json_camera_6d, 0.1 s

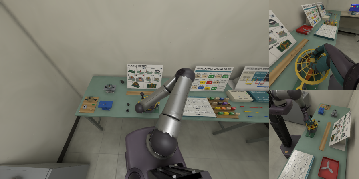R 142 121 865, -5 4 100, 100 -7 5, 15, tips 15 31 124, 24 60 125, 6 60 125, -10 43 56, -22 42 51. Base. Head -10 52. Camera 902, 0 -62 -79
{"arm": {"position": [0.142, 0.121, 0.865], "rotation": [-0.072, -0.997, 0.038, 0.996, -0.070, 0.052], "gripper": 0.015, "thumb": [0.015, 0.031, 0.124], "index": [0.024, 0.060, 0.125], "middle": [0.006, 0.060, 0.125], "ring": [-0.010, 0.043, 0.056], "little": [-0.022, 0.042, 0.051]}, "base": [0.000, 0.000, 0.000], "head": [-0.173, 0.907]}

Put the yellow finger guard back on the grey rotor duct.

{"arm": {"position": [0.143, 0.123, 0.869], "rotation": [-0.070, -0.996, 0.048, 0.997, -0.068, 0.041], "gripper": 0.000, "thumb": [0.017, 0.047, 0.119], "index": [0.023, 0.051, 0.122], "middle": [0.005, 0.053, 0.121], "ring": [-0.010, 0.042, 0.056], "little": [-0.021, 0.041, 0.051]}, "base": [0.000, 0.000, 0.000], "head": [-0.171, 0.905]}
